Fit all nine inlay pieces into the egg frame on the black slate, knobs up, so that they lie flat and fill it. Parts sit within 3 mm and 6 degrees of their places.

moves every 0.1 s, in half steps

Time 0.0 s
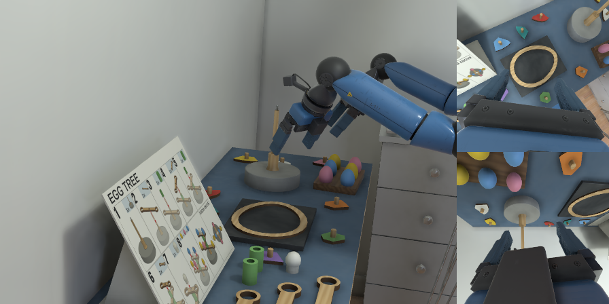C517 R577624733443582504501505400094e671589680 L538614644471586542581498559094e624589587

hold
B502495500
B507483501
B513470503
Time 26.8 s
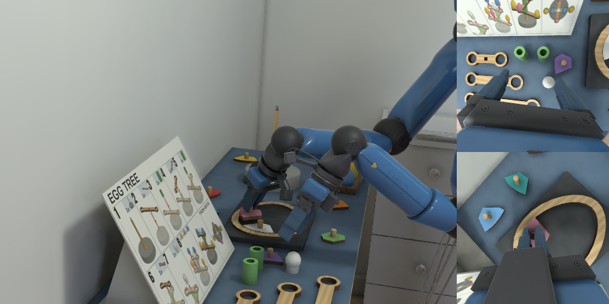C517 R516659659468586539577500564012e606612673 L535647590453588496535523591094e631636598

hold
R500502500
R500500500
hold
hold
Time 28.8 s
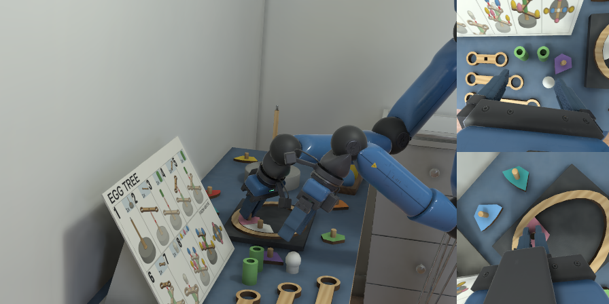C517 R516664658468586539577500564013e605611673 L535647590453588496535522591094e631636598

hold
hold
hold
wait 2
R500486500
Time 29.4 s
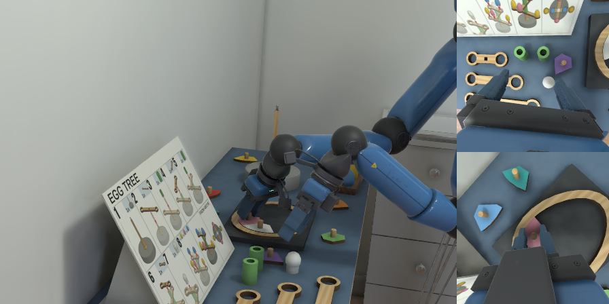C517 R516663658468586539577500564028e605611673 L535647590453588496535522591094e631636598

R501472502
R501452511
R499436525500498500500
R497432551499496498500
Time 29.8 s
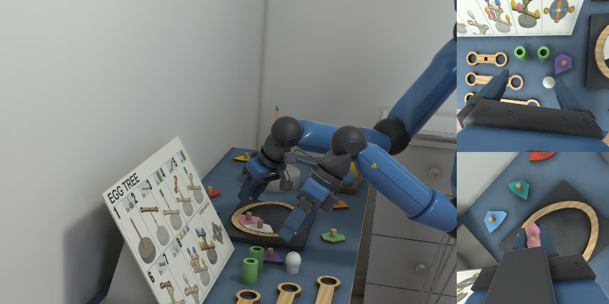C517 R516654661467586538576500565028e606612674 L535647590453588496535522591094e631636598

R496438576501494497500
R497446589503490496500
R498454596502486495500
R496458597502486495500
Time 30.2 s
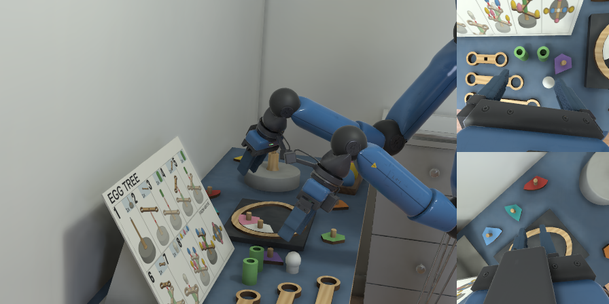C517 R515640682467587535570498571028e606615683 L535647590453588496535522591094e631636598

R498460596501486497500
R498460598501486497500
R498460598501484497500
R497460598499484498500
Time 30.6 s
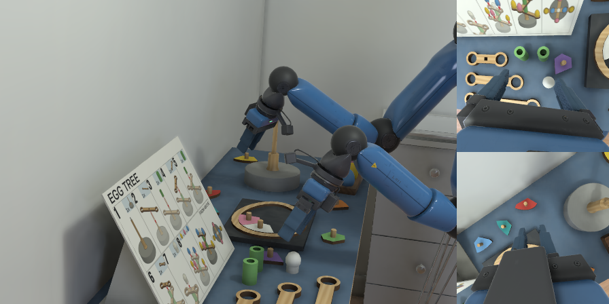C517 R514631704464588531561497579028e606617693 L535647590453588496535522591094e631636598

R498460598499484498500
R498460596499486498500
R498460596498486501500
R500464597498484501500
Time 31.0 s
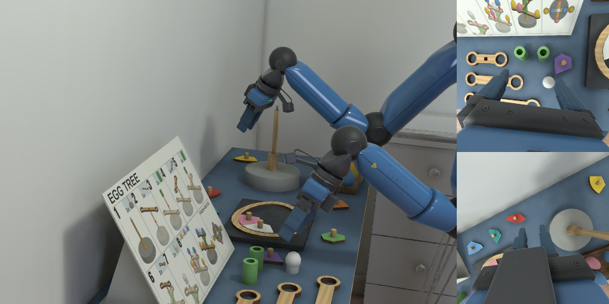C517 R514623726461589525551498586028e603615704 L535647590453588496535522591094e631636598

R502468600498484501500
R503478602498484501500
R503486602499484503500
R505498601499484503500
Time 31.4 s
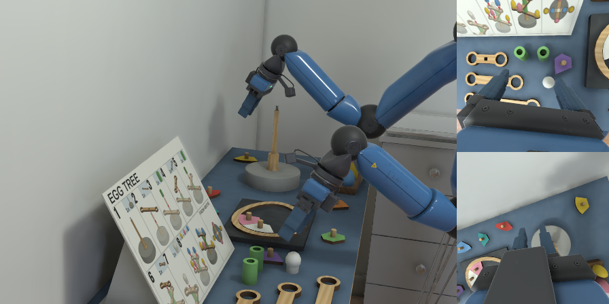C517 R515619748457588519539499592028e602613717 L535647590453588496535522591094e631636598

R505508601500484504500
R505520601500486504500
R506532598500486504500
R508542595501484506500
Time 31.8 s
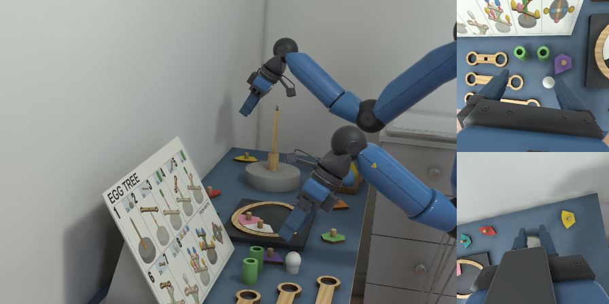C517 R516624770453587513528501596028e605612729 L535647590453588496535522591094e631636598

R508548590501484506500
R508556586501486506500
R507560584501486506500
R507568580503486505500
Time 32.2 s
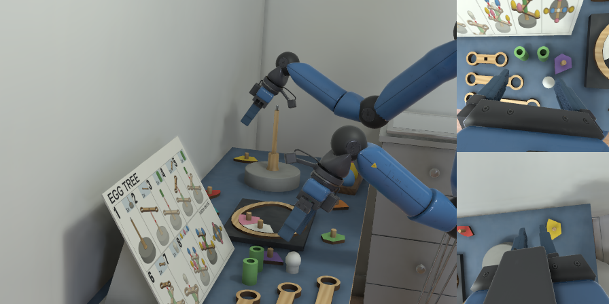C517 R518637790447585508516501599028e610611739 L535647590453588496535522591094e631636598

R508572572503488505500
R506574560503492505500
R505574549502494504500
R505568531
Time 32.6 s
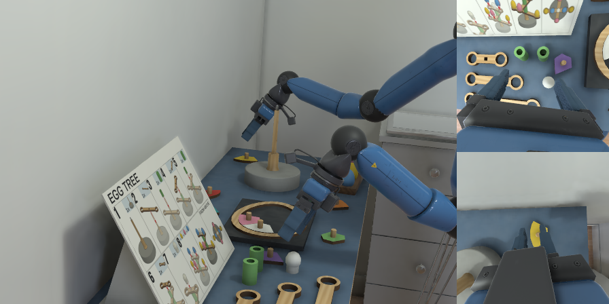C517 R519654803444583505510501599028e611608746 L535647590453588496535523591094e631636598

R501554515
R500538504
R500522500
R499510498
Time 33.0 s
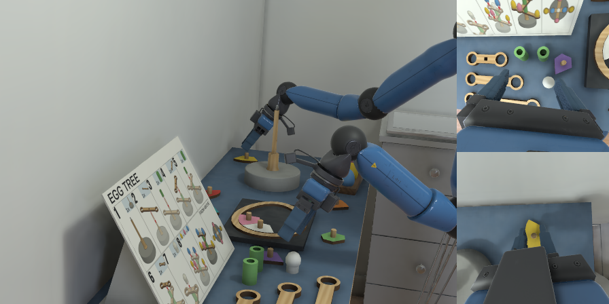C517 R519661804444583505510501599028e611606747 L535647590453588496535522591094e631636598

hold
hold
hold
R500510500
R502522499
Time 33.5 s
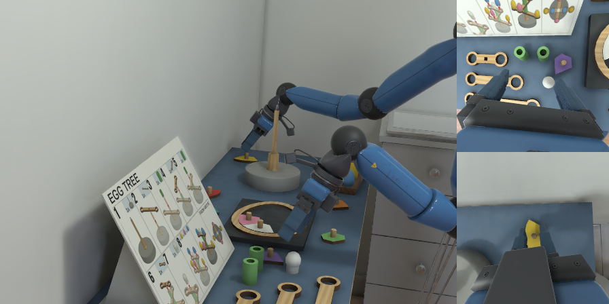C517 R519662804445583505510500599028e611606747 L535647590453588496535522591094e631636598

R500524500
R500520500
R500512500
R502508499
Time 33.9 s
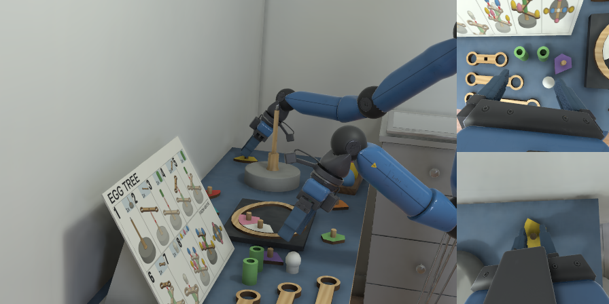C517 R519667804444583505510501599028e610605748 L535647590453588496535523591094e631636598

R500504500
hold
hold
hold
R502500499500498500472
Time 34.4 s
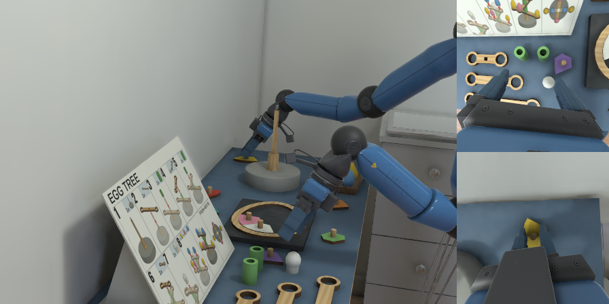C517 R519667804444583505510500599028e610605748 L535647590453588496535523591094e631636598

hold
hold
R500498500
hold
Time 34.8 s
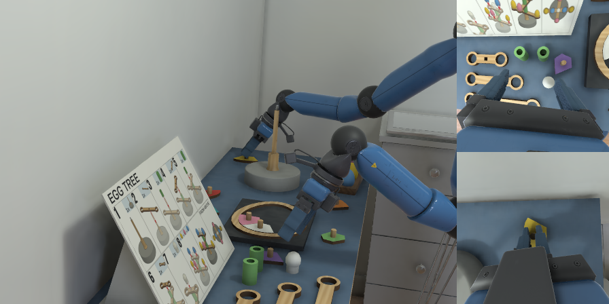C517 R519668804444583505509501600014e610605748 L535647590453588496535523591094e631636598

hold
hold
hold
R500492500
R500480500
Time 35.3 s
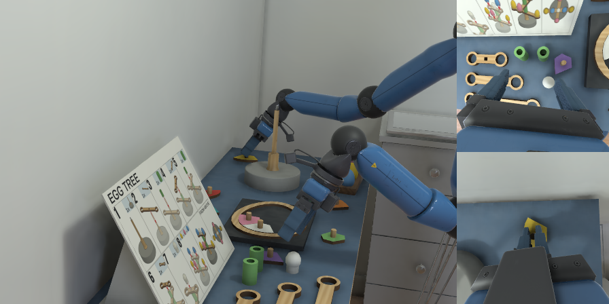C517 R519666804444583505509501600013e610605748 L535647590453588496535523591094e631636598

R499462494
R496438484
R491422469500498500500
R486416451500494500500
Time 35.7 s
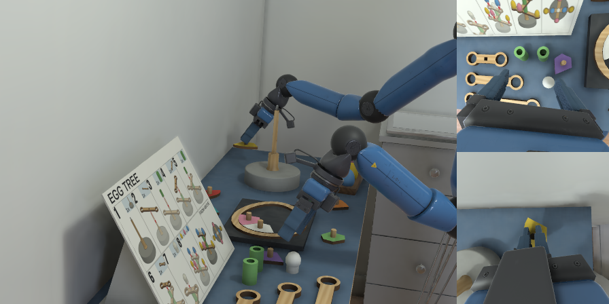C517 R518652799444583505508500600013e611608745 L535647590453588496535523591094e631636598

R483416437500488500500
R482420430499486498500
R481426424499484498500
R484428421499482498500
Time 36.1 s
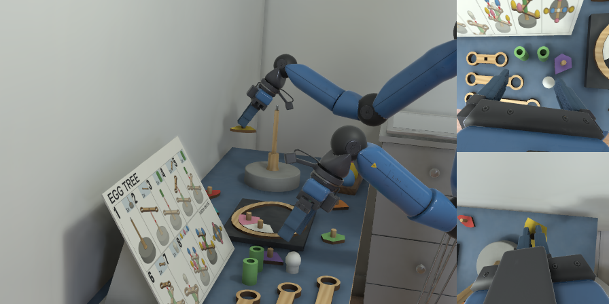C517 R514635783445583499497500600013e609609740 L535647590453588496535523591094e631636598

R486432415497482499500
R487438410497482499500
R490446406499482498500
R497454403499482498500
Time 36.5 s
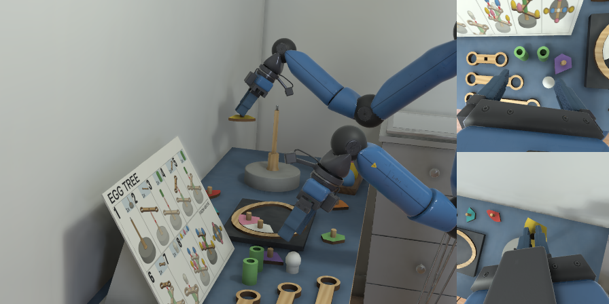C517 R511621763447584491484501599013e605609734 L535647590453588496535523591094e631636598

R503466397500482500500
R509480394500482500500
R513492394497482499500
R520504395497484499500
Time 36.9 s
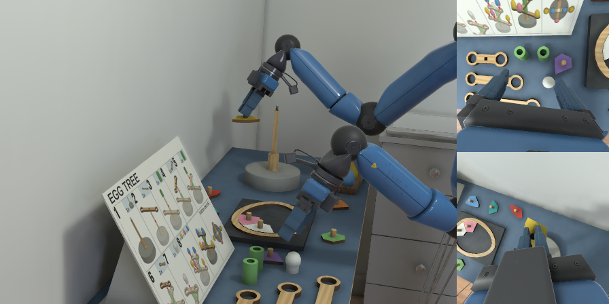C517 R514618739448584483471501596013e605613726 L535647590453588496535523591094e631636598

R523512396500484500500
R526520397500482500500
R527524399500482500500
R527526399500482500500
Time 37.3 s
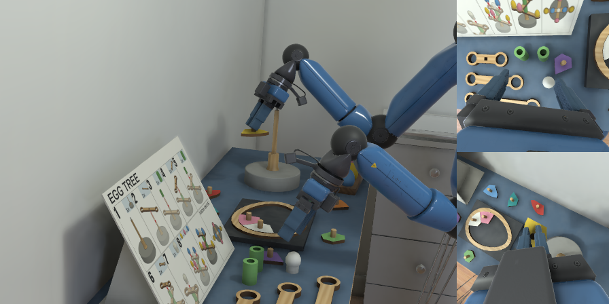C517 R519622719451584478461501592013e610620715 L535647590453588496535523591094e631636598

R527528399500484500500
R527530399498484501500
R525530400498482501500
R526530401500482500500
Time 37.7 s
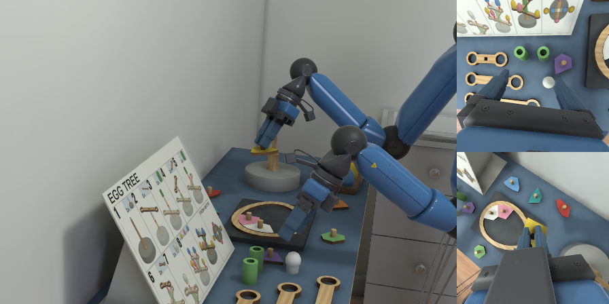C517 R525629694454584471448500585013e617625706 L535647590453588496535523591094e631636598

R526530401500484500500
R526532401498484501500
R526534401498482501500
R526534401498482501500
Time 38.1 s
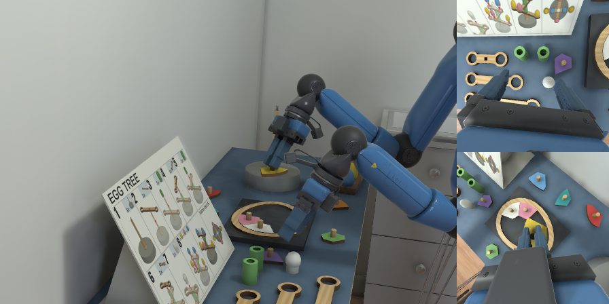C517 R531637671458584465437500578013e623628699 L535647590453588496535523591094e631636598

R524538402498484501500
R523544405499486503500
R520550413501490502500
R518556426500492500500
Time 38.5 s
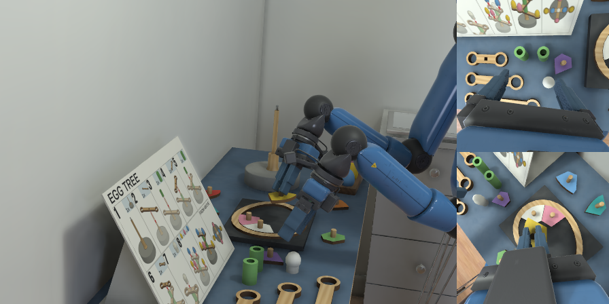C517 R535647651460583462430500571013e629630694 L535647590453588496535523591094e631636598

R515558445
R508556471498498501500
R503544489
R502526499
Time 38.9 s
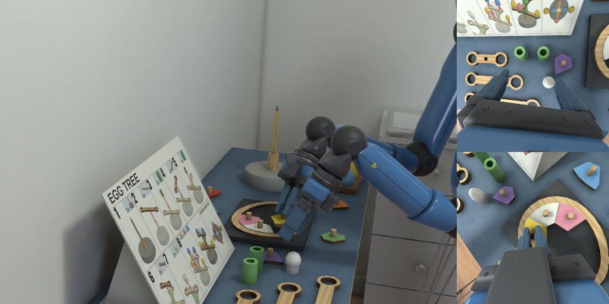C517 R537659645461583460429500570013e633631692 L535647590453588496535523591094e631636598

R500512500
R498506501
hold
hold
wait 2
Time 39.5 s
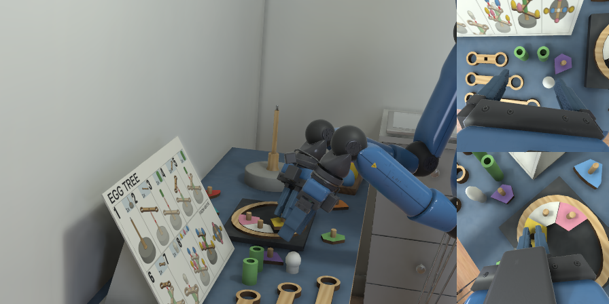C517 R537660645461583460429500570013e633631693 L535647590453588496535522591094e631636598

R501504502
R502508504
R502510504
R503510501
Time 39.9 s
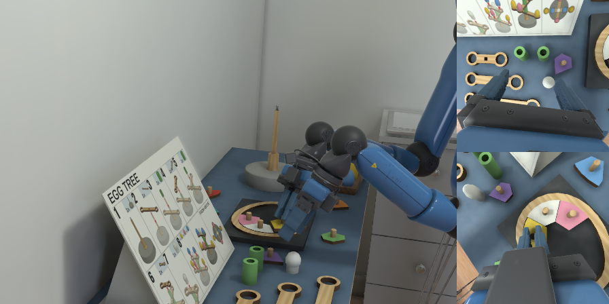C517 R537662646461583460429500570013e634632693 L535647590453588496535522591094e631636598

R502508499
R500506496
R499506494
R499506494500502500500
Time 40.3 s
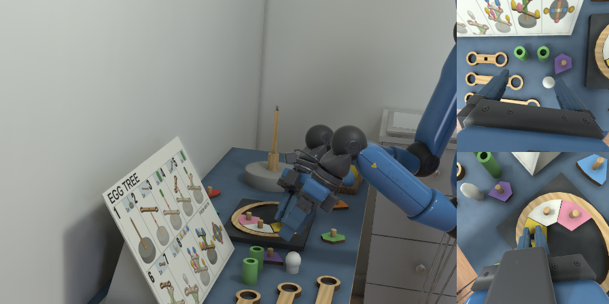C517 R537663645461583460429500570013e634632693 L535647590453588496535522591094e631636598

R500504496
hold
hold
R502500499500500500515
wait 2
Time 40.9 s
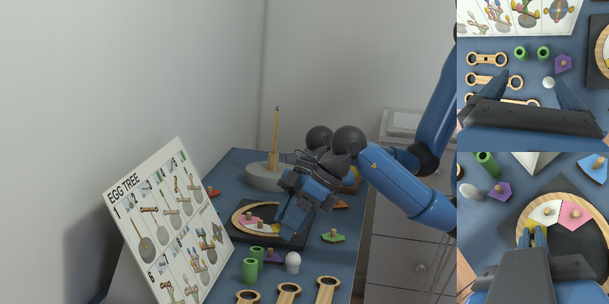C517 R537663644460583461429500571013e634632693 L535647590453588496535523591094e631636598

hold
hold
hold
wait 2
R500490500
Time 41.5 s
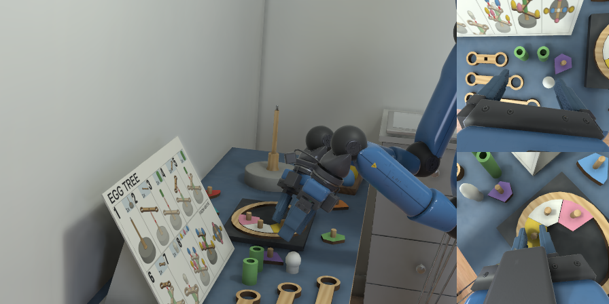C517 R537663644460583461429500571028e634632693 L535647590453588496535522591094e631636598

R500476500500498500500
R509460500500494500500
R520450499502488499500
R546452494504472498500
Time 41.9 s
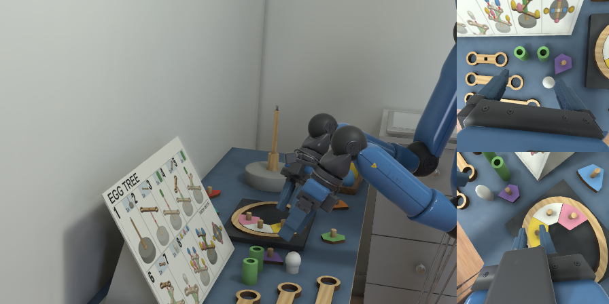C517 R540654644464583458424500565028e633631692 L535647590453588496535522591094e631636598

R574460491503456496500
R592478491503448496500
R597498493505444497500
R588520493505446497500
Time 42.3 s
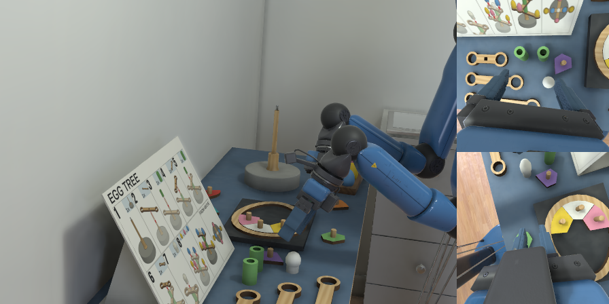C517 R560651642484585451405499531028e638633694 L535647590453588496535522591094e631636598

R576536495504454498500
R552542496504468498500
R528540497502482499500
R512532501502492499500
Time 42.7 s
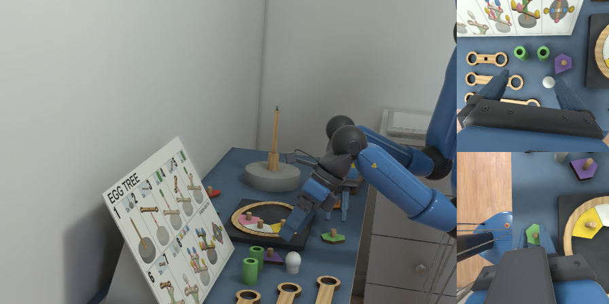C517 R570660641495587450401500510028e644635696 L535647590453588496535522591094e631636598

R503520501
R500510500
hold
hold
hold
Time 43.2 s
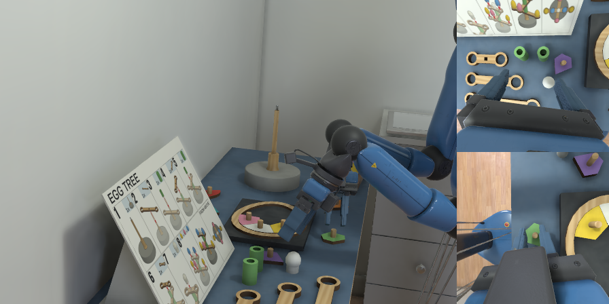C517 R570662641495587451401500510028e645635696 L535647590453588496535522591094e631636598

R500510500
R500522500
R500524500
R500520500
